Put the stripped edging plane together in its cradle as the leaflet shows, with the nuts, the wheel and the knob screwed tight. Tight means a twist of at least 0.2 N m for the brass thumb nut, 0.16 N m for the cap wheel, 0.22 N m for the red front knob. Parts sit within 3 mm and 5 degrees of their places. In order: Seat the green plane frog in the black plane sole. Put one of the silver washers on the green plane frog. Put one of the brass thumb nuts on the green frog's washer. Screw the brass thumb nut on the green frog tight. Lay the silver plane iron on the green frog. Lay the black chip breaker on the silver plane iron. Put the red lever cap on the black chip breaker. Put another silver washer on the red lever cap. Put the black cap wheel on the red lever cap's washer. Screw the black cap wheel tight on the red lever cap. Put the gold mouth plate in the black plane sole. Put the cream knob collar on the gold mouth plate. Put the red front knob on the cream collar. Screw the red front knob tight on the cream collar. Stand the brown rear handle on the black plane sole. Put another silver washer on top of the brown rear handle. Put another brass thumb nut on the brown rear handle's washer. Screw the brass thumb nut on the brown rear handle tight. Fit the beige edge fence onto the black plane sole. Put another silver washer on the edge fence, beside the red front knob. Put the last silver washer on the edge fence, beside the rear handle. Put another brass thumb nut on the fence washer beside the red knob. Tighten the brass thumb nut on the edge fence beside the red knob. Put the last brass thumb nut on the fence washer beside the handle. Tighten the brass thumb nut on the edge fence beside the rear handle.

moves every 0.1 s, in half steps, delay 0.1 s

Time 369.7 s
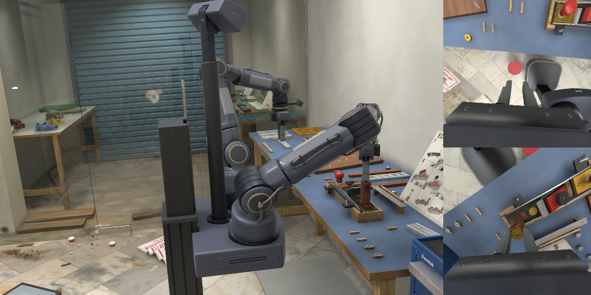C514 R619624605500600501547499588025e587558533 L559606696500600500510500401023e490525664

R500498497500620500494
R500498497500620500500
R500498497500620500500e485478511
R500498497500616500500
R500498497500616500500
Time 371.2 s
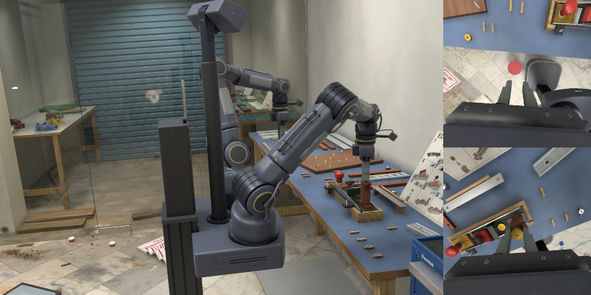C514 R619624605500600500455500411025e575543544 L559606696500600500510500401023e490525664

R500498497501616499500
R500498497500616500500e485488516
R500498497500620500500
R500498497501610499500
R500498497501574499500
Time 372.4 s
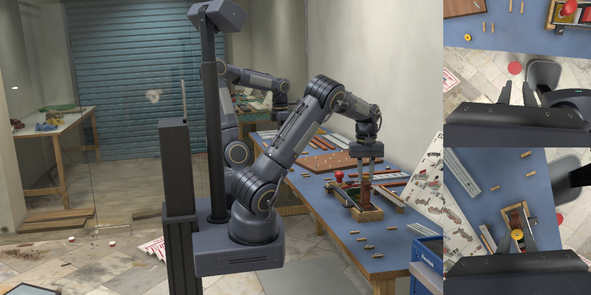C514 R619624605500600500401500515025e570539549 L558606696500600499510499401023e490525664

R500498497500450500500
R500498497500410500500
R500498497499384499500
R497498497500380500500e521516476
R496498499500380500500
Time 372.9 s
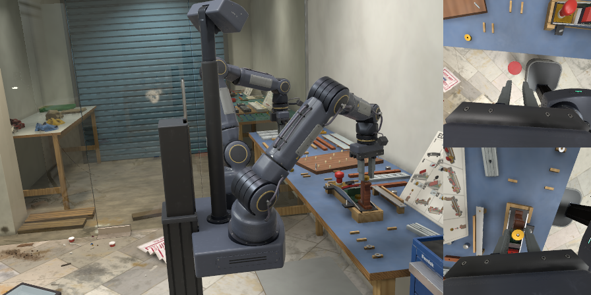C514 R619624604500600500423500436031e573541546 L559606696500600499510499401023e490525664

R497500497500382500500
R497500497499382499500
R497498497499380499500e522520479
R499498499500384500500
R499500499500382500500
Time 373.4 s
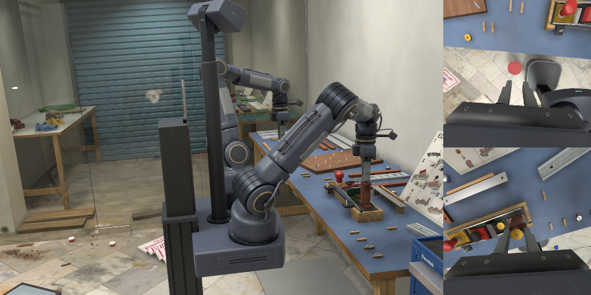C514 R619624604501600500506500400031e578546540 L558606696500600499510499401023e490525664

R499500499500382500500
R499498499499380499500
R499498499499384499500e521524486
R497498497497384500500
R499500499499382501500
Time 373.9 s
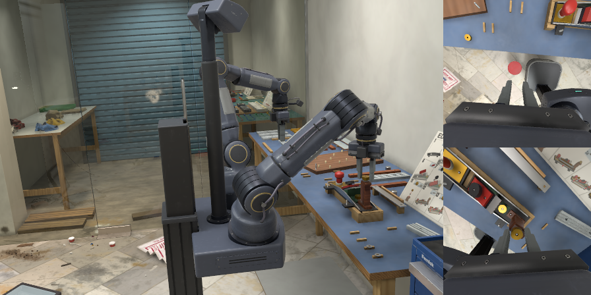C514 R619623604500600500593500464031e582551537 L559606696500600500510499401023e490525664

R499498499500384500500
R499500499500384500500e518526486
R497498497499382499500
R499500499499382499500
R499498499500382500500e518526489
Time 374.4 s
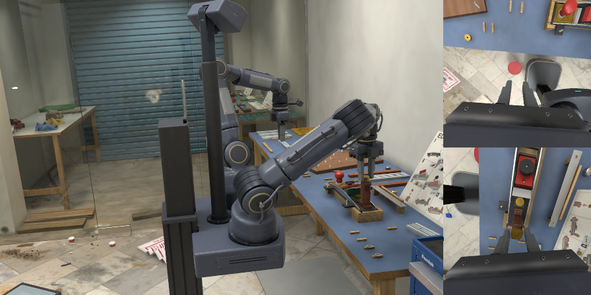C514 R619624604501600500585500553031e586556534 L559606696500600500510500401023e490525664

R499500499500382500500
R497500497500390500490
R497498497500432500500
R497498497500484500500
R499498499501544499500e496496502
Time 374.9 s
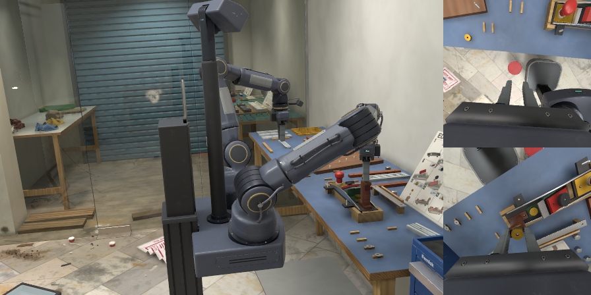C514 R619624604500600500530500595030e589560532 L559606696500600500510500401023e490525664

R499498499501590499500
R499498499500614500500
R499498499500616500500
R499498499500618500496e488480508
R499498499503620500500
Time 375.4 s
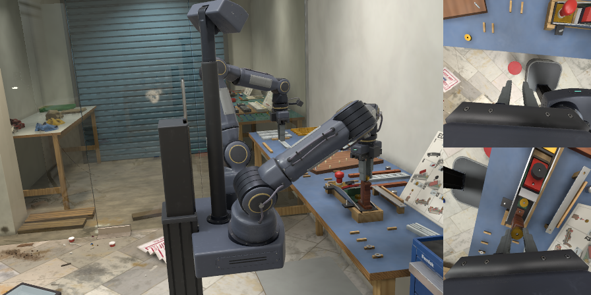C514 R619624604500600500597500524024e585555534 L559606696500600500510500401023e490525664

R499498499503616500500
R499498499500616500500
R500498497500616500500e487482515
R500498497500616500500
R500498497501618499500
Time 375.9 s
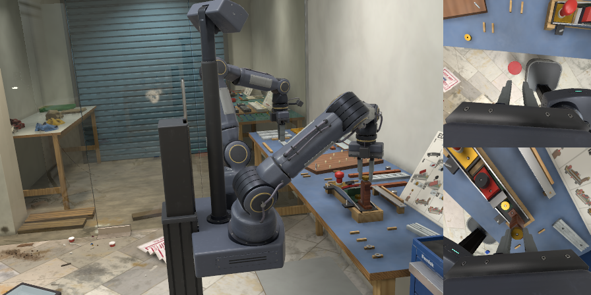C514 R619624604500600500577500437023e582550537 L558606696500600500510500401023e490525664

R500498497501616499500
R500498497501618499500
R500498497500618500500e487484515
R500498497500618500500
R500498497501618499500
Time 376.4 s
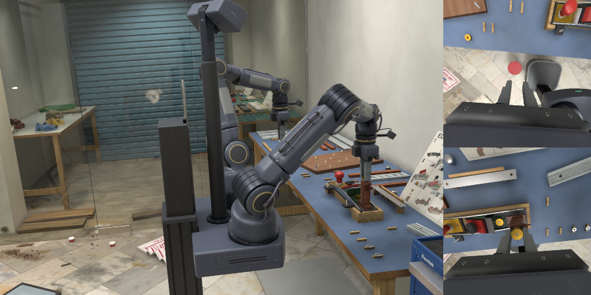C514 R619624605500600500485500401023e577545541 L559606696500600500510500401023e490524664

R500498497501618499500
R500498497501618499500
R500498497501618499500e484488518
R500498497501618499500
R500498497501618499500
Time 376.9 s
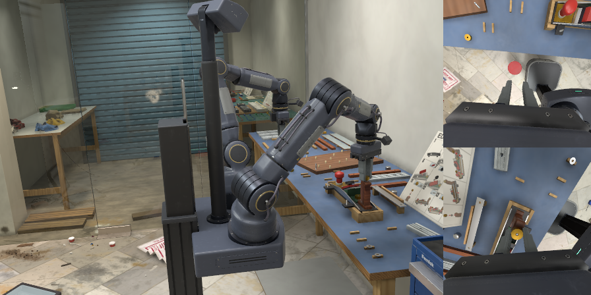C514 R619624605500600500407500463023e572541546 L559606696500600500510500401023e490525664

R500498497501610499500
R500498497500572500500
R500498497500528500500
hold
hold
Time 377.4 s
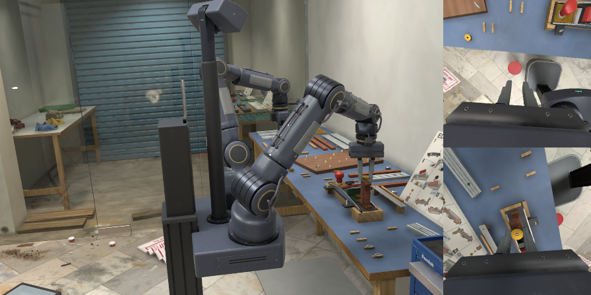C514 R619624605500600500401500515023e570539550 L559606696500600500510500401023e490525664

R500498497501498499515
R500498497501488499507
R498498496500450500500
R498498496499410499500
R497498497499386499500e521516476
R499498499500382500500
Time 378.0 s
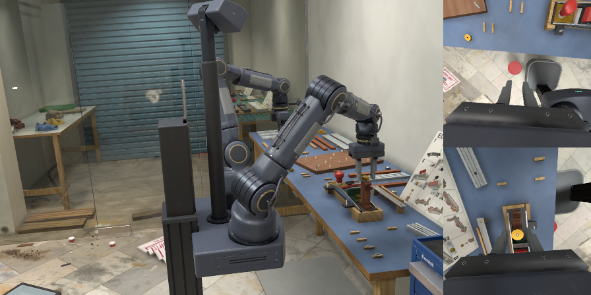C514 R619624604501600500404501474031e572540546 L559606696500600499510499401023e490525664

R499500499499382501500
R499500499500382500500
R499498499500384500500
R498498496499384499500e522520479
R497498497499384499500
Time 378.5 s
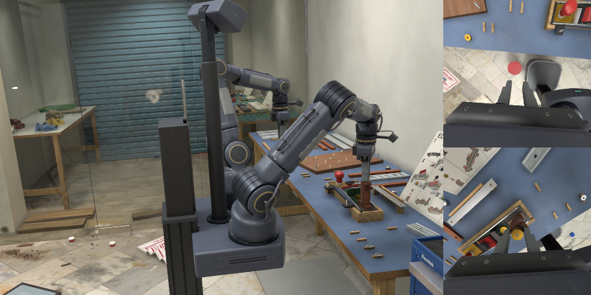C514 R620624604501600500485500401030e577545541 L559606696500600499510499401023e490525664

R497500497500384500500
R499500499500384500500
R499500499500384500500
R499498499499382499500e521524486
R499498499499384499500
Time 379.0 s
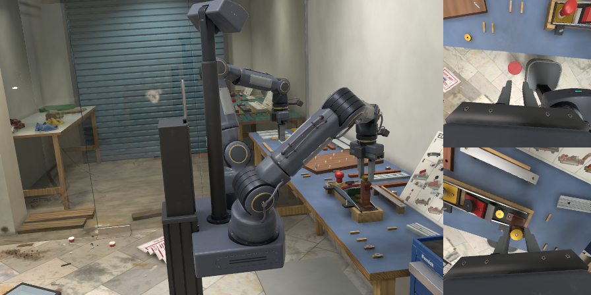C514 R619624604500600501570500428030e581550537 L559606696500600499510499401023e490525664

R499498499499384499500
R497500497499386499500
R496500499500384500500e519526488
R499498499499382501500
R499498499500384500500
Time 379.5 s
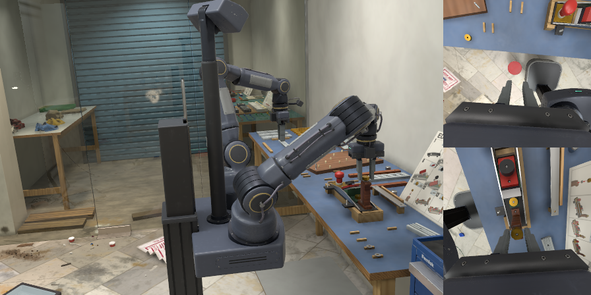C514 R619624604500600501597500523030e586556534 L558606696500600500510499401023e490525664

R499498499499392499492
R497500497499430499500
R499500499500484500500e506510497
R499498499501542499500
R499498499501584499500
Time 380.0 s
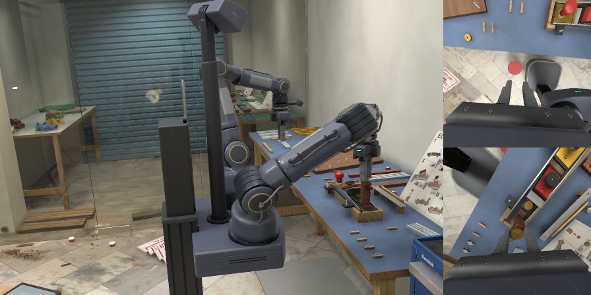C514 R619624604500600500570500571025e587558533 L558606696500600500510499401023e490525664

R499498499501608499495
R499498499501612501500e489482509
R499498499501612501500
R499498499503610500500
R500498500501612499500
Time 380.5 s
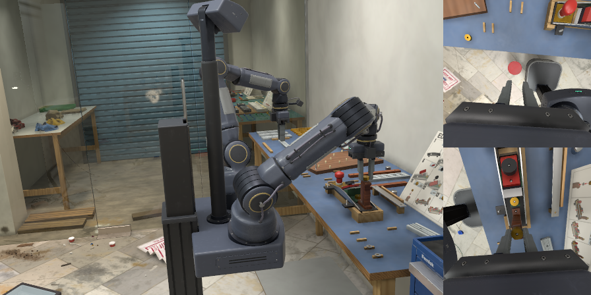C514 R619624604500600500597500478023e583552536 L559606696500600500510500401023e490525664

R500498500500612500500e485482514
R501498499500610500500
R501498499501610499500
R501498499501614499500
R501498499501614499500e485484514
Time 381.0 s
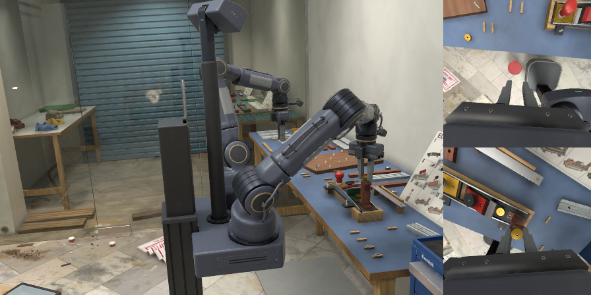C514 R619624605500600500534500406023e579547540 L558606696500600500510500401023e490525664

R501498499501612499500
R501498499501606499500
R500498497500584500500
R496498499500472500500
hold
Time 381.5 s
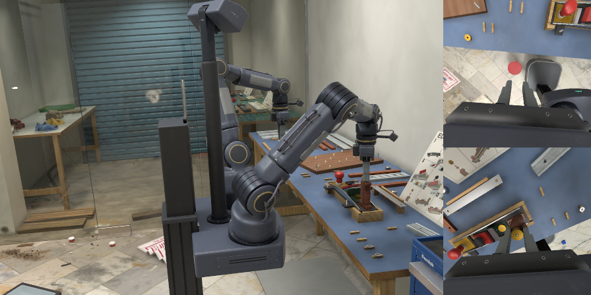C514 R619624604500600500464500407025e576544542 L559606696500600500510500401023e490525664

R499498499500464500493
hold
hold
R499498499500540500492
R499500499500572500500e492494509
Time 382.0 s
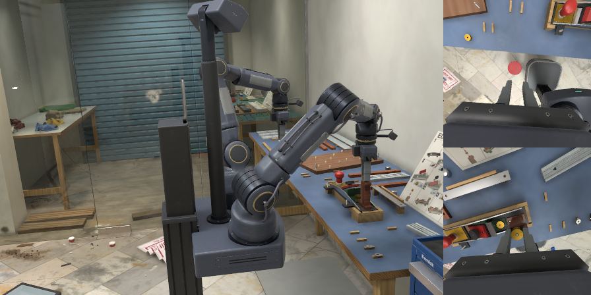C514 R619624605500600500490500401024e577545542 L558606696500600500510500401023e490525664

R499500499500560500500
R499498499500524500500
hold
hold
R499498499501530499500
